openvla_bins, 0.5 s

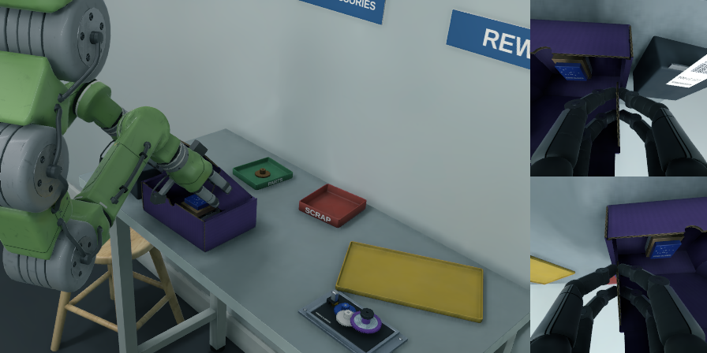R -98 35 1288, 45 45 77, -67 -40 62, 0, tips 18 -8 147, 18 6 147, -18 7 146, -18 -6 146. L -230 -40 1405, 44 44 78, -72 -36 60, 0, tips 18 5 147, 18 -9 146, -18 -7 146, -18 7 146. Base. Camera 1581, 5 -87 -48

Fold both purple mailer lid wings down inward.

124 140 130 145 136 106 0 128 128 127 128 128 128 128 128 128 128 128 128 124 139 130 150 142 114 0 128 128 128 128 128 128 128 128 128 128 128 128 128 128 128
